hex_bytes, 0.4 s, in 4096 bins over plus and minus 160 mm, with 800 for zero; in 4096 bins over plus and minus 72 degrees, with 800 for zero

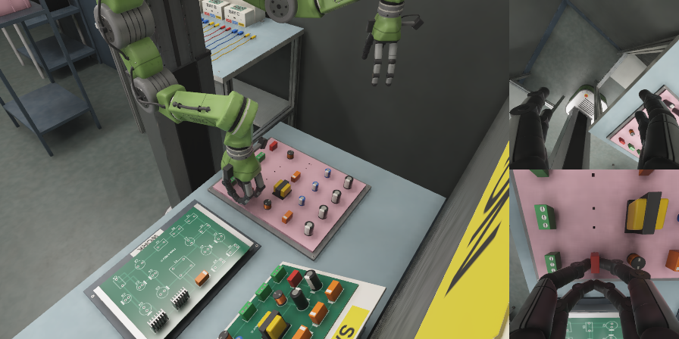R -50 661 565, 0 100 0, 77 0 -63, 5, tips 18 -9 145, 18 12 146, -18 4 145, -18 -5 145. L 329 490 881, 0 100 0, -5 0 -100, 126, tips 18 74 147, 18 -74 147, -18 -74 147, -18 74 147. Base. Camera 682, -2 71 70, 100 3 0

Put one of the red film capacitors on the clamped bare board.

6747D65FD7FD7FF743FFF800800800800800800800800800800800800800800800800800800000800800800800800800800800800800800800800800800
